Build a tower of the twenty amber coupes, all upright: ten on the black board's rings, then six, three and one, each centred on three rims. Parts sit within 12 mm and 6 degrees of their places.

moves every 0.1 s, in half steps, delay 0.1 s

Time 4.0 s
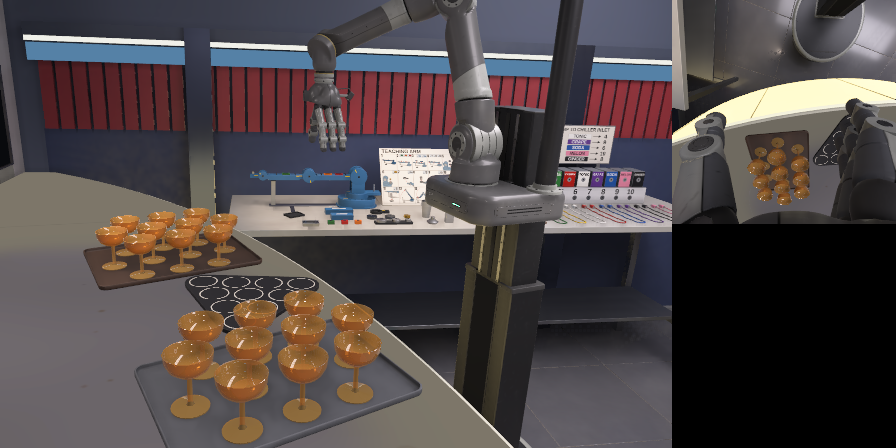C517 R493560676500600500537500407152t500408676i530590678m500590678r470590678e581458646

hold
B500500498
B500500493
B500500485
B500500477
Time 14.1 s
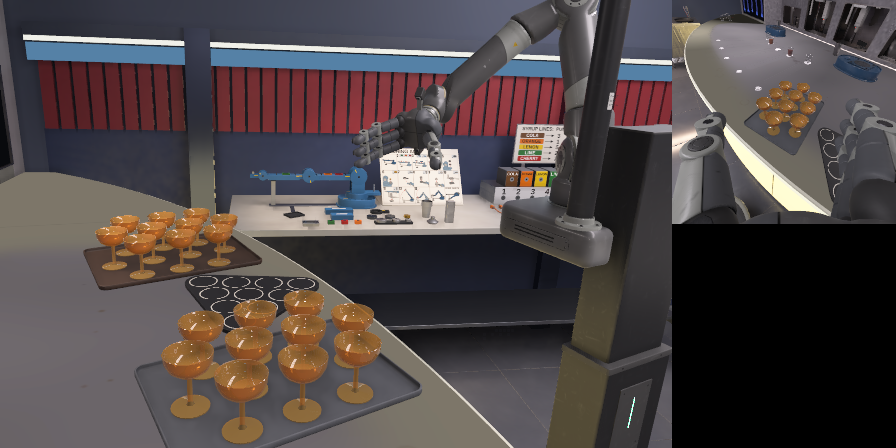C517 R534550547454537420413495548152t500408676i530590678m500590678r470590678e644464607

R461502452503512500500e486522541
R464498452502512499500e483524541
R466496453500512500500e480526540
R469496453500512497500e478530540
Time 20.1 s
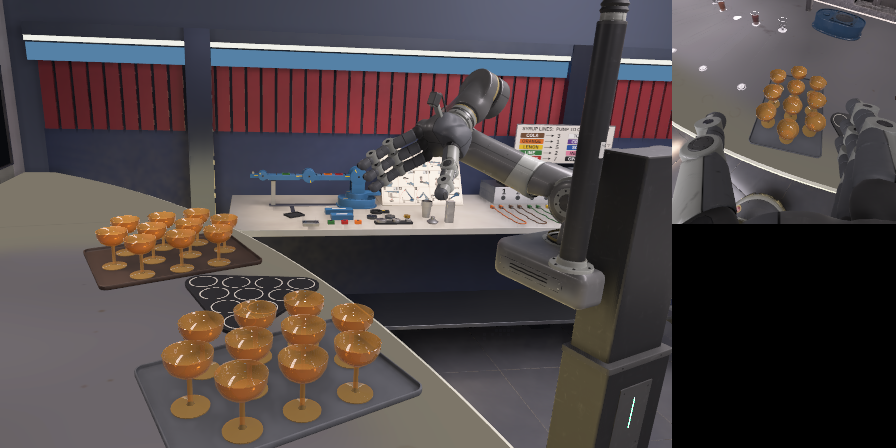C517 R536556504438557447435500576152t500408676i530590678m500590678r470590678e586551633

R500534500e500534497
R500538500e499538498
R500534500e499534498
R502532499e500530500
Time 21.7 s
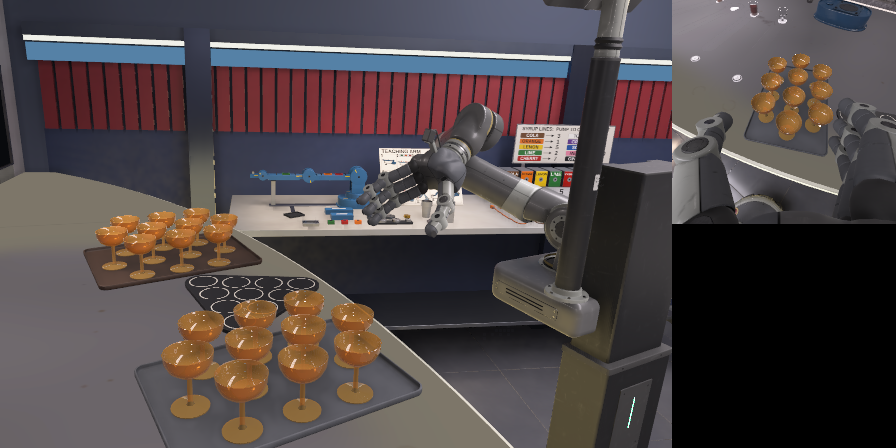C517 R534573504438557447435500576135t500419676i530578678m500578678r470578678e585567633

R486540498t500507500i500489500m500489500r500489500e489534498
R483546498t500506500i500488500m500488500r500488500e490536500
R482550496t500507500i500488500m500488500r500488500e488540497
R482552496t500508500i500495500m500495500r500495500e489544498
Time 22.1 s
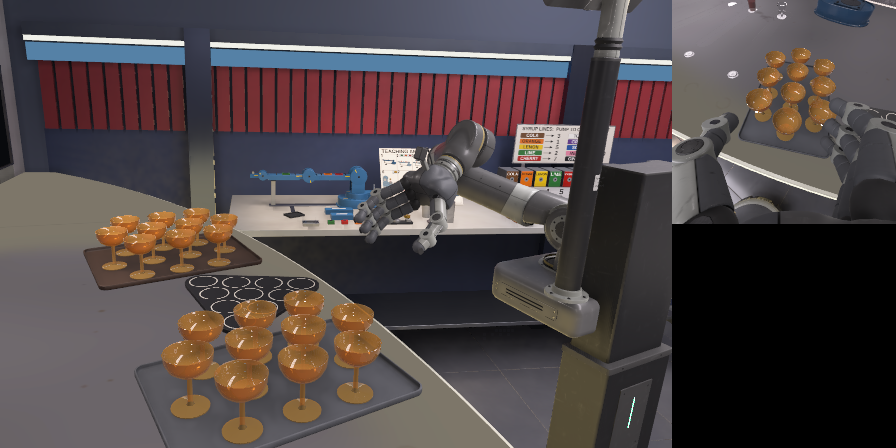C517 R530583503438557447435500576114t500426676i530564678m500564678r470564678e582576633

R482554496t500508499i500495500m500495500r500495500e492542499
R483554498t500509499i500497500m500497500r500497500e493546500
R485552497t500501500i500499500m500499500r500499500e493542498
R486546495t500506501i500494500m500494500r500494500e494540499
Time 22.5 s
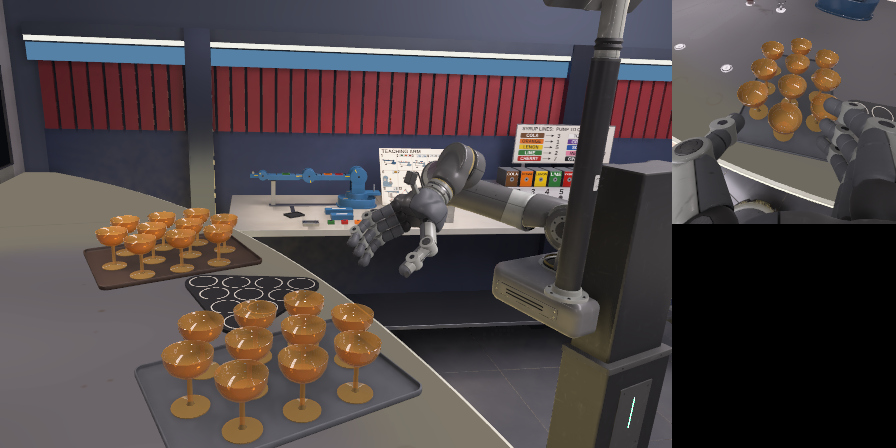C517 R526595502438557446435500576102t500435676i530560678m500560678r470560678e581586632

R489540496t500502500i500499500m500499500r500499500
R491532494t500505500i500497500m500498500r500498500
R491526494t500515499i500494500m500494500r500494500
R492522496t500502500i500501500m500501500r500501500
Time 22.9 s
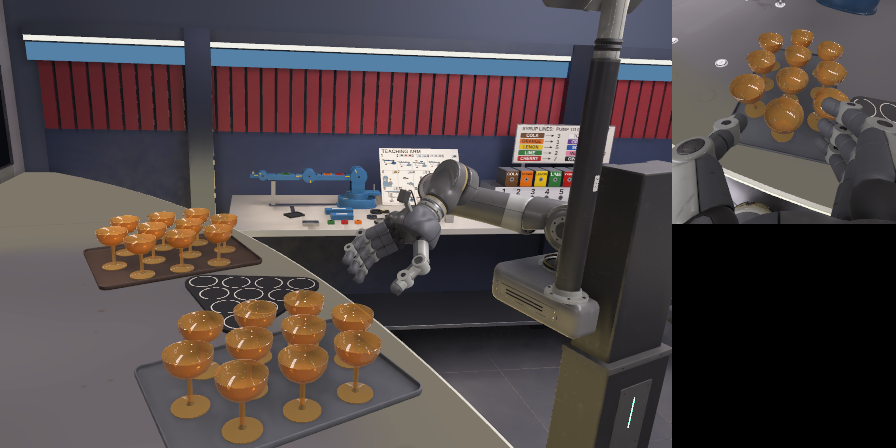C517 R524602501438557447435500576094t500440676i530556678m500557678r470557678e580591632

R495514496
R498508497500498500500t500495500e498514497
Re499512498
hold
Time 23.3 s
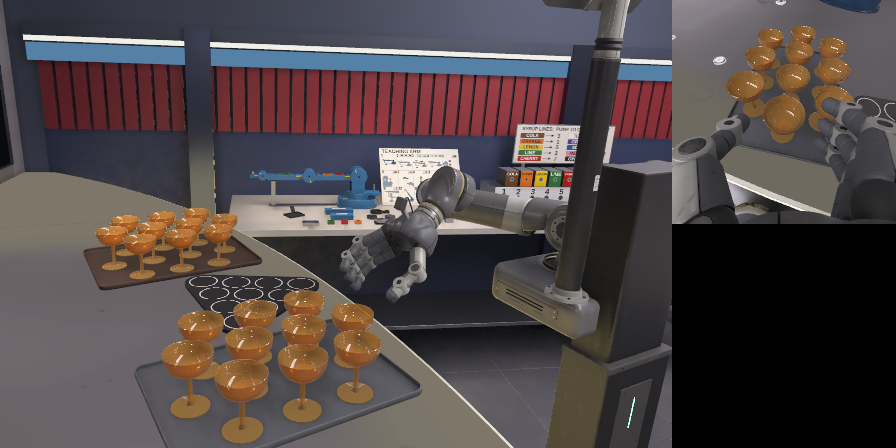C517 R523605500438557446434500575095t500440676i530558678m500558678r470558678e579594631

hold
hold
R486524488
R471546475e481534475
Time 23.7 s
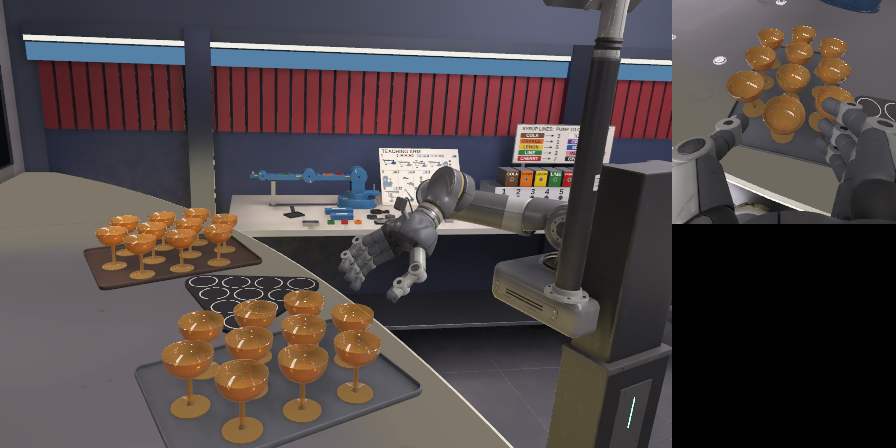C517 R522607499438557446434500575096t500439676i530558678m500558678r470558678e579595630

R464554469e477546467
R469550473e483544475
R479536483e489530478
R489522488
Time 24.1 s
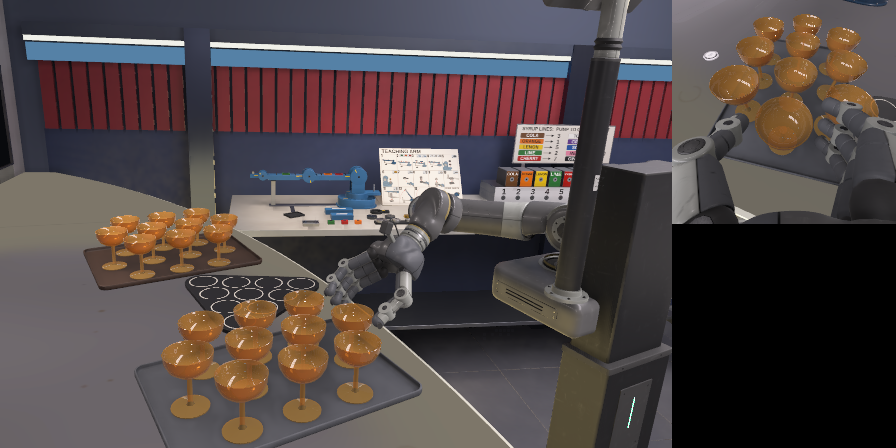C517 R515617493439558446434500575096t500439676i530558678m500558678r470558678e575603625

hold
R500502500
hold
hold
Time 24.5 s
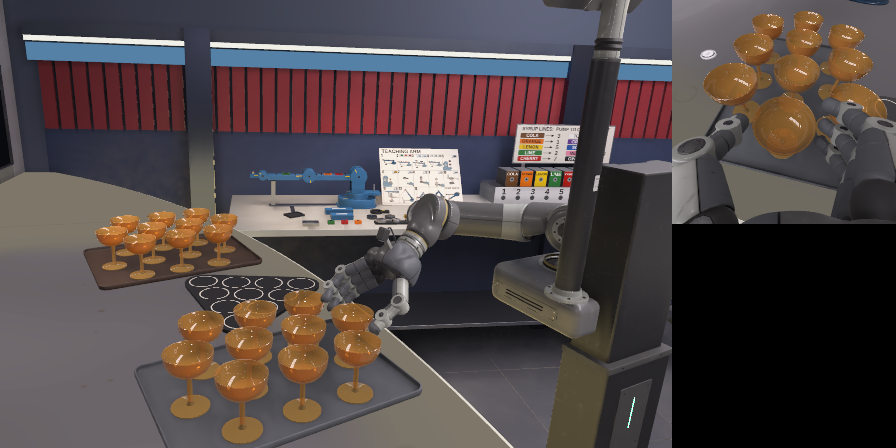C517 R514618493438557446434500575096t500439676i530558678m500558678r470558678e574604624

hold
Rt500509500i500491500m500491500r500491500
Rt500503500i500499500m500499500r500499500
Rt500507500i500497500m500497500r500497500
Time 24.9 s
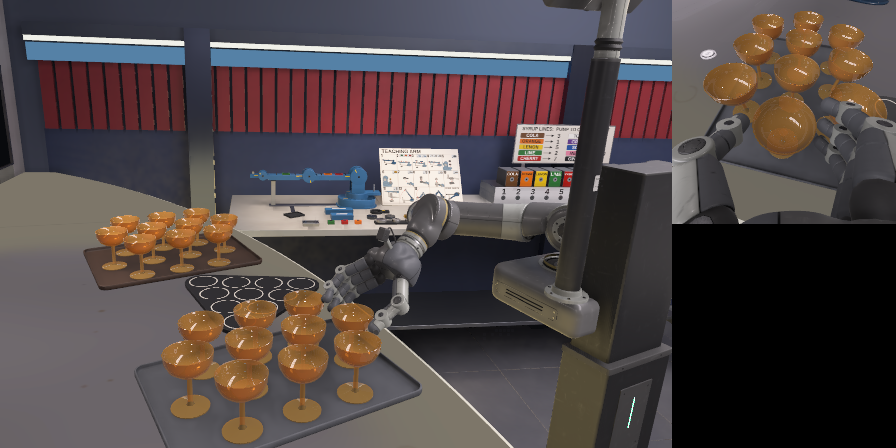C517 R514618493438557446434500575087t500444676i530554678m500554678r470554678e574604624

Rt500504500i500495500m500495500r500495500
Rt500507500i500495500m500495500r500495500
Rt500504500i500495500m500495500r500495500
Rt500501500i500499500m500499500r500499500
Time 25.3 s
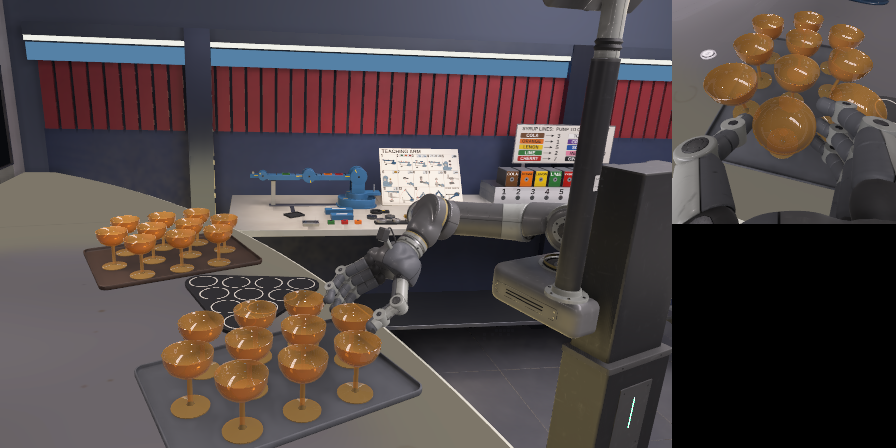C517 R514618493438557446434500575079t500448676i530550678m500550678r470550678e574604624

Rt500504500i500497500m500497500r500497500
Rt500509499i500495500m500494500r500495500
Rt500512499i500494500m500493500r500494500
hold
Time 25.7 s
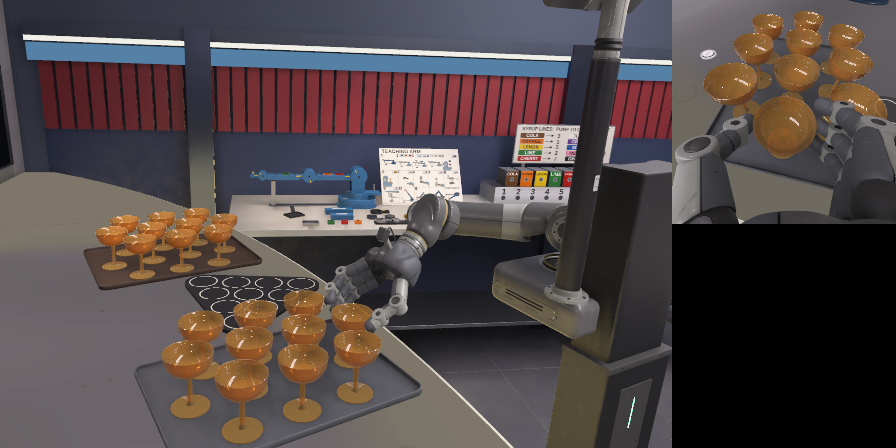C517 R514618493438557446434500575076t500451676i530546678m500550678r470546678e574604624

Ri500495499m500491499r500495499
Rt500506499i500497499r500497499
Rt500503500i500499500m500491500r500499500
Rt500502500i500501501m500492500r500501501
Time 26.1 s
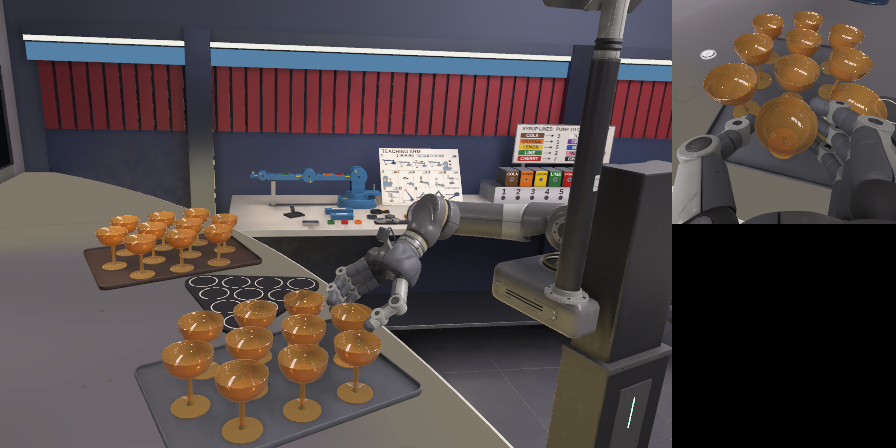C517 R514618493438557446434500575075t500452676i530542677m500551678r470542677e574604624

Rt500502500i500502501m500493500r500502501
R500496500t500501499i500502500r500502500
R501490502t500501500
R503480510500502500500m500494500
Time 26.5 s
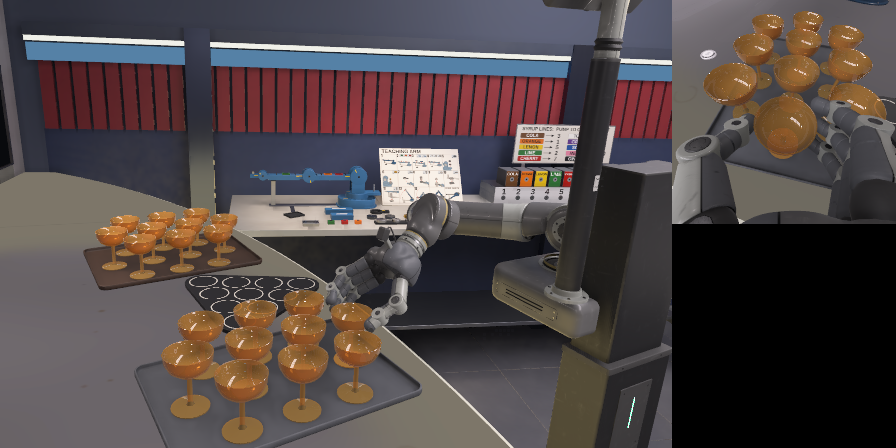C517 R514617493438557446434500575076t500450676i530544678m500550679r470544678e574603624

R507468525i500501500r500501500e512480519
R504462545501502502500m500496499e523484530
R493462566500508500500e534478542
R476466581500514500500e540480545
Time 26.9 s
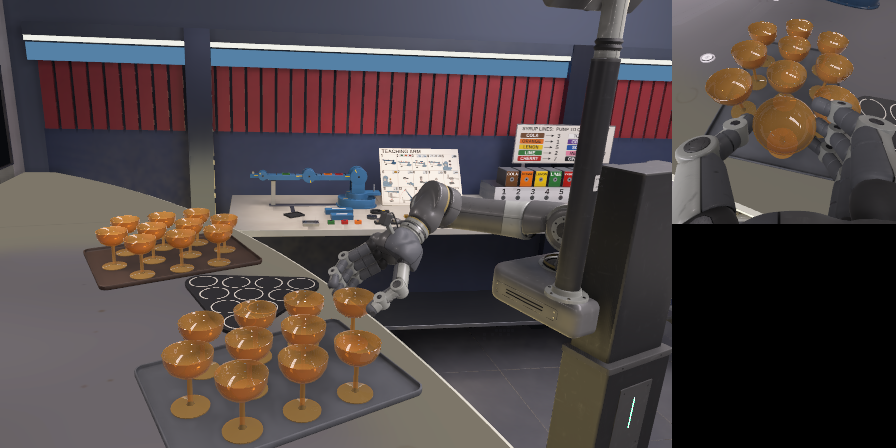C517 R514610503436557448437500578076t500450676i530545678m500549678r470545678e579599631

R461474588500518500500m500496500e539486541
R445478587500522500500e530486530
R435482583500526500500e520484520
R428484577500526500500e513486513
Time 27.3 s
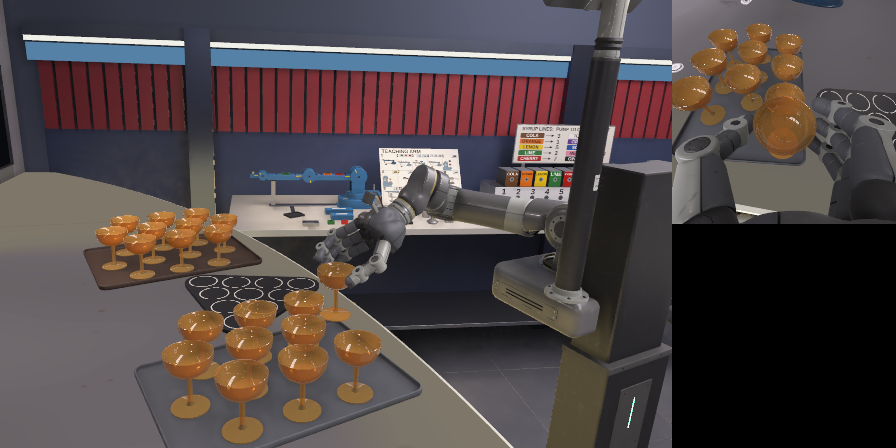C517 R503605522429557459450500587076t500450676i530545678m500550678r470545678e586596638

R424486575500526500500e505490506
R423486574501524502500e500490500
R421486571501524502500e496486498
R419490569500522500500e490490490
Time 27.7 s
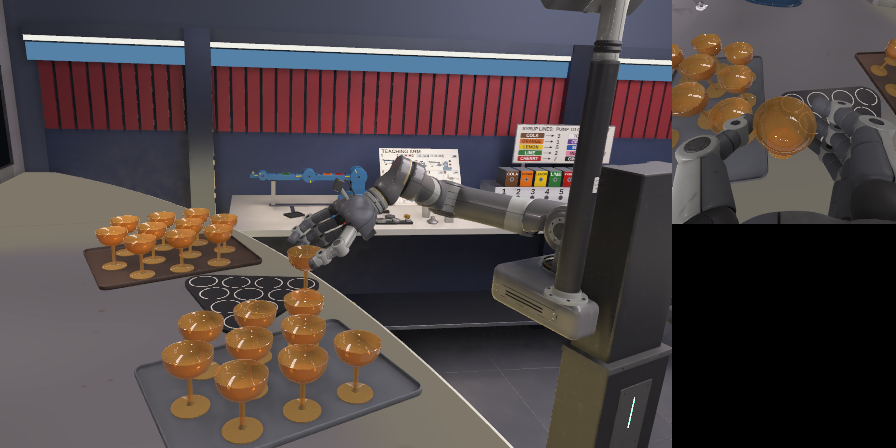C517 R485602539422557473467500594076t500450676i530545678m500550678r470545678e586593638

R418494567500520500500e488494491
R417492566501518502500e487494487
R417496566501518502500e482502483
R415498567501516502500e482500483
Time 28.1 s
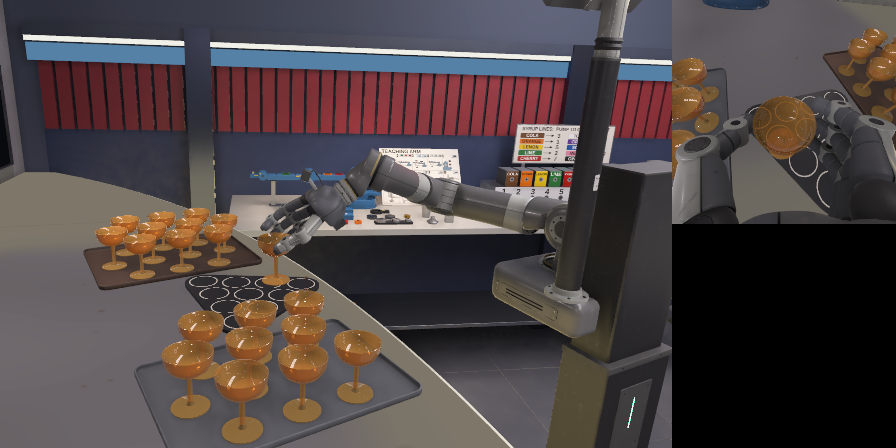C517 R466600554420558484481500598076t500450676i530545678m500550678r470545678e583592635

R414502565501514502500e480504480
R414502565500512503500e479502479
R416508561498510501500e476506475
R414514563501508502500e477514473
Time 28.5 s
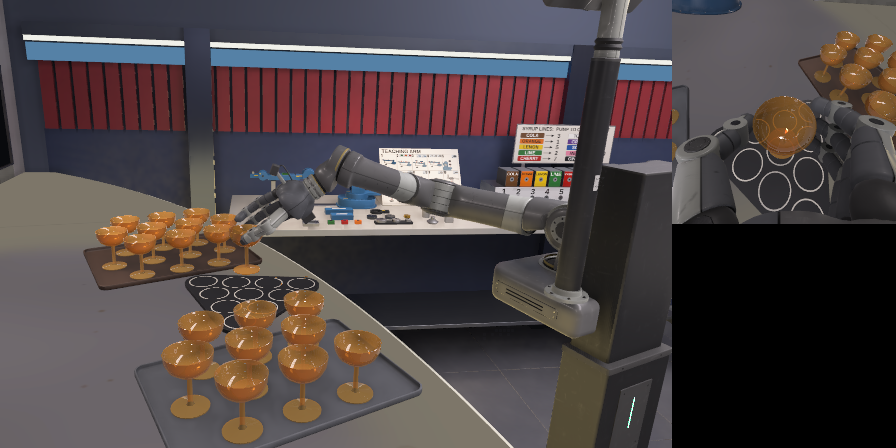C517 R447601569419558492490500599076t500450676i530545678m500550678r470545678e579593630

R414522563501506502500e474512469
R424530555500506503500e475510471
R436536544e479518473
R450532530501504502500
